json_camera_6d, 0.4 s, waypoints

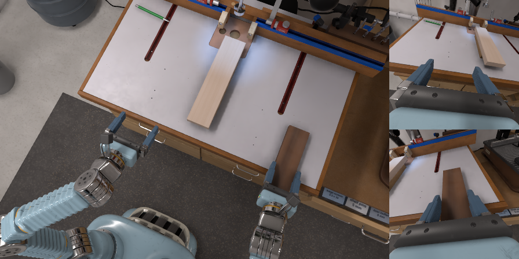R 256 121 920, 37 -70 61, 92 38 -12, 63. L -160 -15 925, 38 -71 60, 91 39 -12, 94. Camera 1952, -2 -25 -97
{"right": {"position": [0.256, 0.121, 0.920], "rotation": [0.149, -0.603, -0.784, 0.918, 0.379, -0.117], "gripper": 0.063}, "left": {"position": [-0.160, -0.015, 0.925], "rotation": [0.147, -0.589, -0.794, 0.913, 0.390, -0.120], "gripper": 0.094}}

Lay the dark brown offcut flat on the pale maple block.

{"right": {"position": [0.255, 0.119, 0.910], "rotation": [0.150, -0.603, -0.783, 0.918, 0.380, -0.116], "gripper": 0.041}, "left": {"position": [-0.160, -0.015, 0.925], "rotation": [0.148, -0.589, -0.794, 0.913, 0.390, -0.119], "gripper": 0.094}}
